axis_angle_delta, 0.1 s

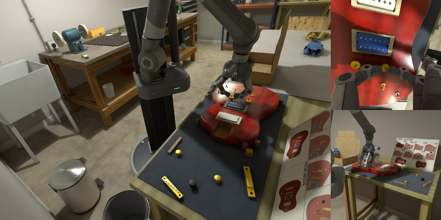R 356 298 918, -4 -8 -100, -67 -74 8, 14, tips 0 -21 158, 30 100 174, 0 16 161, -30 103 173. Base. Camera 995 -121 1386, -81 13 -58, 24 96 -11

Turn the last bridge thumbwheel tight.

position: 0.0 -0.1 0.1; rotation: -0.26 0.08 -0.96 0.2; gripper: 0.0; thumb: 0.0 0.1 -0.1; index: 0.0 0.4 -0.2; middle: 0.0 -0.3 -0.2; ring: 0.0 0.2 -0.1
